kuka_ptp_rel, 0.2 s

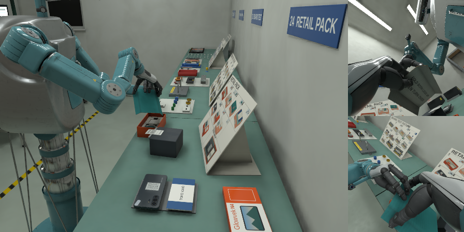R joints 57 4 -65 101 30 -87 75, 432 109 172, -17 33 -93, 98 14 -13, 96, tips 15 -12 123, 21 106 124, 4 107 125. L joints 29 13 -4 57 127 -100 -91, 436 116 173, -10 -97 -21, -4 21 -98, 0, tips 18 -42 124, 23 -54 126, 3 -52 124. Torso joints 361. Base. Camera 410 -1138 537, 12 92 -37, 99 -13 -1

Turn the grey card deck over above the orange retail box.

R: PTP_REL {A1 -0.78, A2 -0.23, A3 -0.70, A4 -0.71, A5 -0.94, A6 1.01, A7 0.10}
L: SET_thumb({thumb_x -1.1, thumb_y 0.3, thumb_z 0.1})
